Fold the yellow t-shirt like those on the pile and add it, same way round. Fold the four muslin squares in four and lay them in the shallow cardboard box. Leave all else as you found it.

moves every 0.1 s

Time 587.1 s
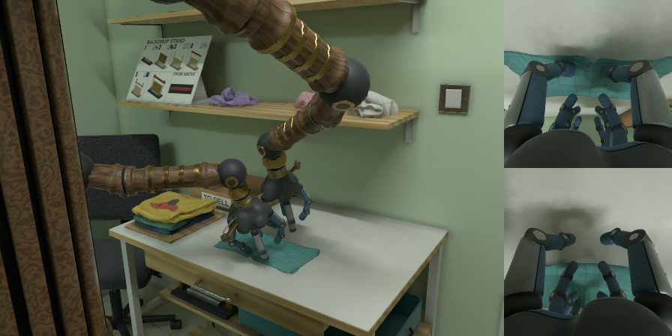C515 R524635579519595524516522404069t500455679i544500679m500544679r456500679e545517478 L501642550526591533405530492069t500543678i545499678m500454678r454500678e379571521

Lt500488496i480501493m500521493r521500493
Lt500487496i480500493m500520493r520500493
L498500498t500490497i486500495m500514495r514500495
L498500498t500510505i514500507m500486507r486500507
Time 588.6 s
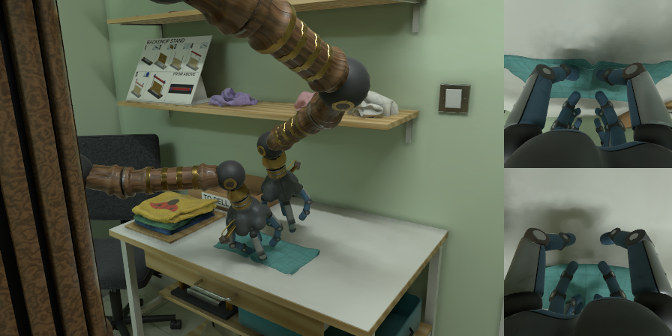C515 R524635579519595524516522404069t500455679i544500679m500544679r456500679e545517478 L500643549526591533405530492047t500533676i533499677m500467677r468500677e378572520

L499502498t500487495i480501491m500521491r520500491
Li487500495m500512495r513500495
L498500499t500496499m500505499r506500499
L498500498t500512507i517500510m500482510r482500510
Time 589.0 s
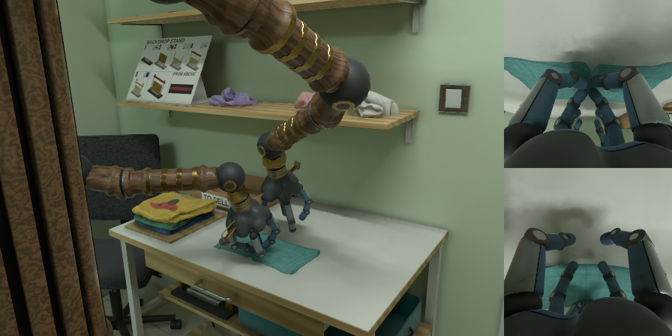C515 R524635579519595524516522404069t500455679i544500679m500544679r456500679e545517478 L500644548526591533405530492016t500520672i514500669m500485669r486500669e377572520

hold
hold
L499499499t500508504i507500502
Lt500508504i507500502
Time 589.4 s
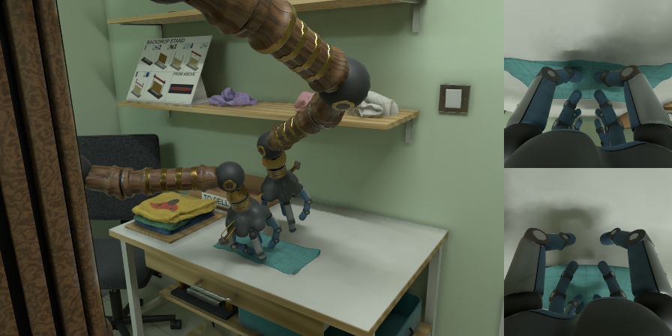C515 R524635579519595524516522404069t500455679i544500679m500544679r456500679e545517478 L500643548526591533405530492042t500529677i529500678m500467679r468500679e377572520

Lt500508503i506500502
Lt500508503i506500502
Lt500509503
Li506500502
R500498500 L498500500t500510503i507500502r499500500
R501497501 L498496500
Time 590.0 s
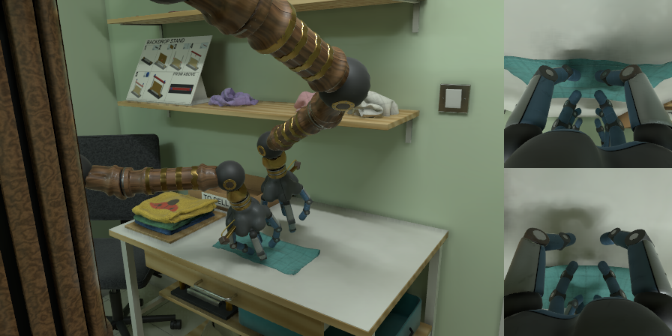C515 R524635579519595524516522404069t500455679i544500679m500544679r456500679e545517478 L500643548526591533405530492046t500532678i533500679m500467679r467500679e377572520

R502497502 L499493500t500512503i509500501m500497500r497500500
R501497502 L499493500t500507502i502500500m500498500r499500500
R501498502 L499494499t500503500i502500499m500495500r495500500
R501498501 L499496500t500495498i497500499m500498500r498500500
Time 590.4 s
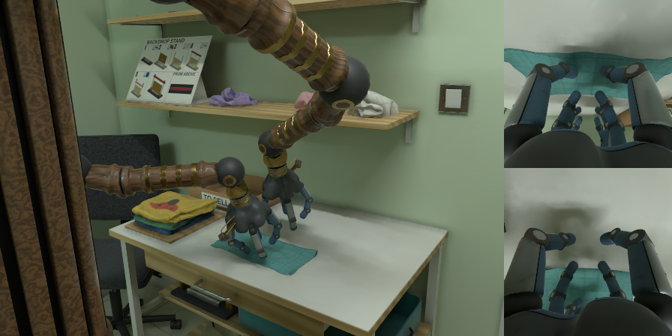C515 R525634581519595524515522404069t500455679i544500679m500544679r456500679e545516478 L500640548526591533405530492059t500543681i539500679m500464679r465500679e377572520

R501498501 L500497500t500499498i502500499m500494500r494500500
R501498501 L500497500t500497499i499500500m500499500r499500500
R500499501 L500497501t500504499i505500500m500494500r494500500
R500499501 L500498502t500501500i501500500m500499500r499500500
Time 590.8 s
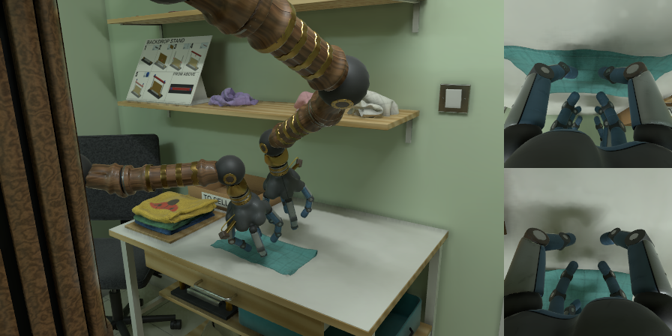C515 R525634582519595524516522404069t500455679i544500679m500544679r456500679e545516479 L500639549526591533405530492060t500540679i540500679m500460679r460500679e377572521

R500498501 L500498501499500501500t500505500i506500500m500494500r494500500
L501498501t500501500i501500500m500499500r499500500
R500498500 L501498502t500505500i506500500m500494500r494500500
R501499501 L500498503t500502500i502500500m500498500r498500500
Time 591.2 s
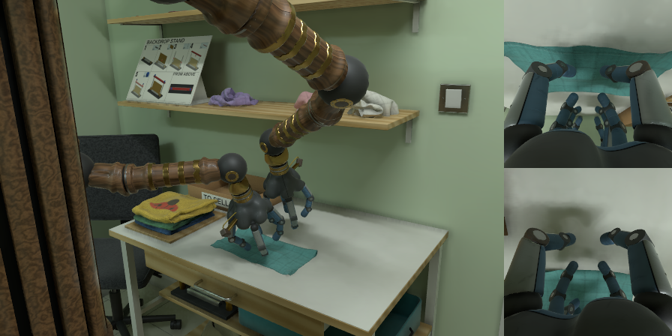C515 R526633582519595524516522404069t500455679i544500679m500544679r456500679e545516479 L501639550525591532405529492069t500544679i544500679m500456679r456500679e379571521

L500498502t500505500i506500500m500494500r494500500
R500498500 L501498502t500502500i502500500m500498500r498500500
R500498500 L501498502t500505500i505500500m500495500r495500500
R501498501 L501499502t500503500i502500500m500498500r498500500
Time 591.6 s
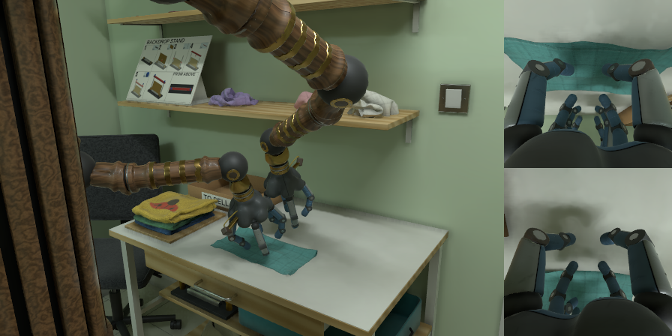C515 R526633583519595524515522404069t500455679i544500679m500544679r456500679e545516479 L501638551525591532405529492078t500549679i549500679m500451679r452500679e379571522

L501499502t500505500i505500500m500495500r495500500
R500499500 L501498502t500503500i503500500m500497500r497500500
R500499500 L500498502t500504500i505500500m500495500r494500500
L500499503499500501500i503500500m500497500r497500500
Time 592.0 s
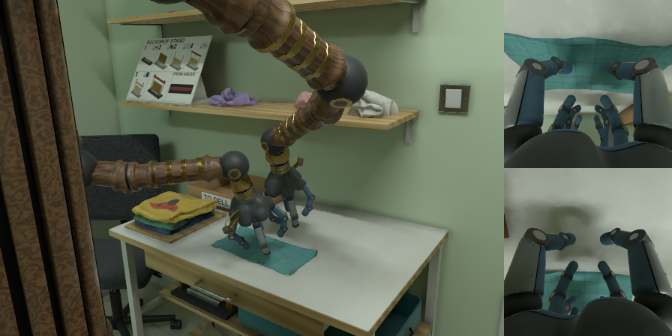C515 R527633583519595524516522404069t500455679i544500679m500544679r456500679e544516480 L502638552525591532405529492088t500554679i553500679m500447679r447500679e380571523

R499498500 L501499503t500504500i505500500m500495500r495500500
R500499501 L501498502500500500500i503500500m500497500r497500500
L500499501t500504500i505500500m500495500r495500500
L500499501t500503500i503500500m500497500r497500500
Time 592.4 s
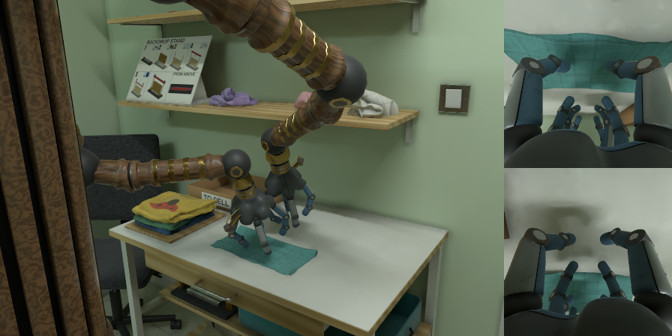C515 R527633584519595524516522404069t500455679i544500679m500544679r456500679e544516480 L503638553524592532404528492097t500558679i558500679m500442679r442500679e381570524

R499498499 L501499501t500504500i505500500m500495500r495500500
L501499502t500503500i503500500m500497500r497500500
R500499500 Lt500505500i505500500m500495500r495500500
L500499501i503500500m500497500r497500500
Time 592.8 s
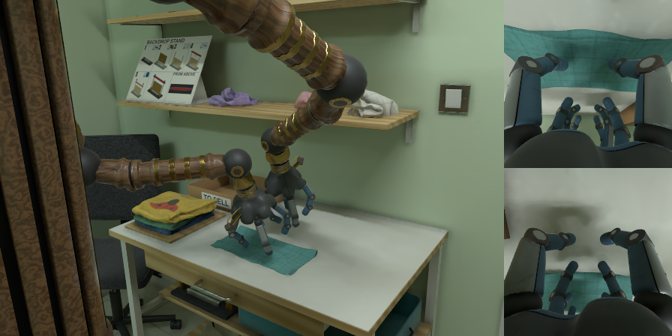C515 R527633584519595524516522404069t500455679i544500679m500544679r456500679e544516480 L503638554524592532404528492106t500563679i562500679m500438679r438500679e382570525

L500499500500500501500t500504500i505500500m500495500r495500500
L499499500i503500500m500497500r497500500
L499500500t500505500i505500500m500495500r495500500
L499502500t500503500i502500500m500498500r498500500
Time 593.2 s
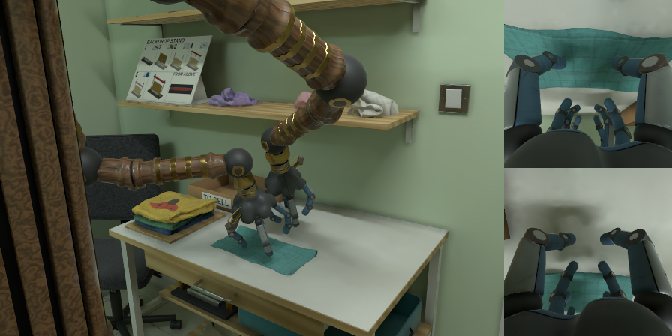C515 R527633584519595524516522404069t500455679i544500679m500544679r456500679e544516480 L503638555524592532404527492115t500567679i567500679m500433679r433500679e383570526

L499504499t500505500i505500500m500495500r495500500
L499505499t500506500i507500500m500493500r493500500
L499504499
L499502499499500500500
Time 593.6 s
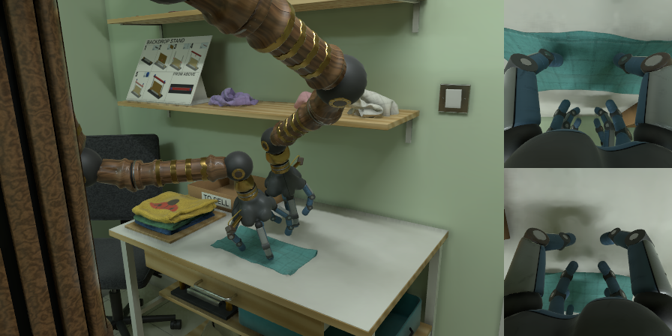C515 R527633584519595524516522404069t500455679i544500679m500544679r456500679e544516480 L503640555524592532404528492128t500574679i573500679m500427679r426500679e383570525

hold
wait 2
L499501500
L499502500
hold
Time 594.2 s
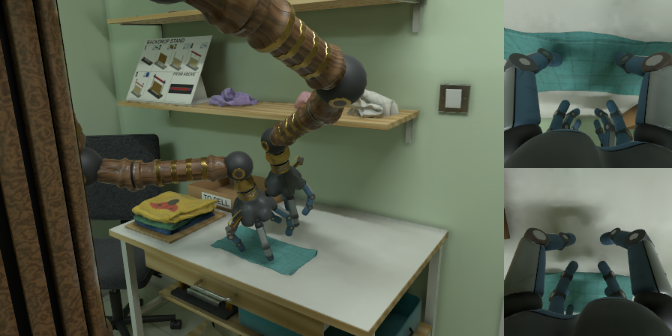C515 R527633584519595524516522404069t500455679i544500679m500544679r456500679e544516480 L503640555523592530404527491129t500574679i574500679m500425679r425500679e383570525

Li502500500
L500502499i502501500
hold
L499502499501500499500
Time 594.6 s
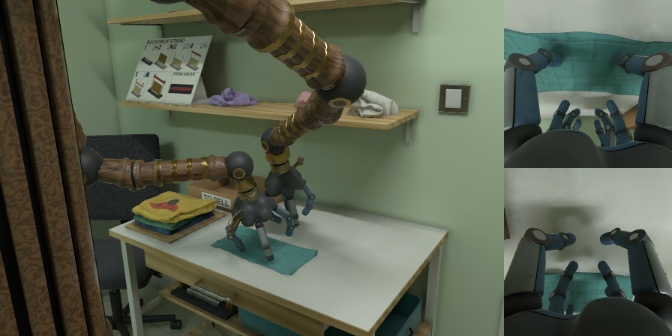C515 R527633584519595524516522404069t500455679i544500679m500544679r456500679e544516480 L503640555523592530404527492129t500574679i574499679m500425679r425500679e383569526

Lt500501500
Li503501500
Lt500502500i503502500
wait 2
L499503499t500499500i500501500m500502500r502500500
L499503498t500495500i493501500m500507499r507500499
L498503498t500487499i481501499m500519498r519500498
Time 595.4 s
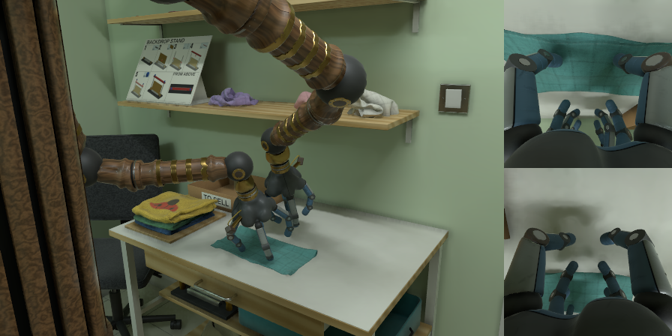C515 R527633584519595524516522404069t500455679i544500679m500544679r456500679e544516480 L503640554523592530404527492122t500571678i570499678m500430679r430500679e383570525

L498503498t500478497i469501495m500530495r530500495
L499503498t500476496i468500493m500531493r531500493
L499501498i480500495m500520495r520500495
L498499498t500497500i497500500m500503500r503500500
